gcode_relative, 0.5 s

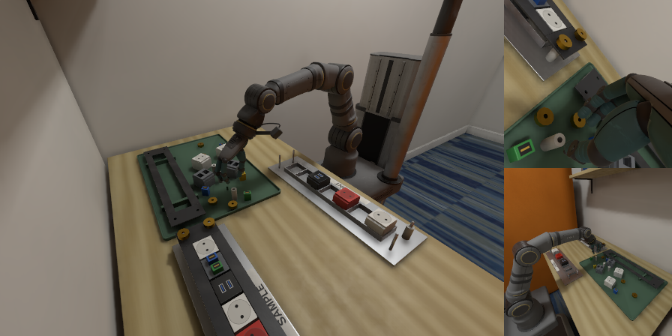R 588 75 87, 0 -1 -100, 99 11 0, 28, tips 12 19 104, 18 59 105, 3 59 105. Base. Camera 790 554 453, -40 -73 -55, -87 50 -3

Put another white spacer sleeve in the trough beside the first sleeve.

G91 G1 X0.1 Y-0.8 Z-39.3 A0.7 B0.1 C0.0 S24.1
M100 (thumb) -0.2 2.7 0.0
M100 (index) 0.0 -2.1 0.0
M100 (middle) 0.0 -3.7 -0.5
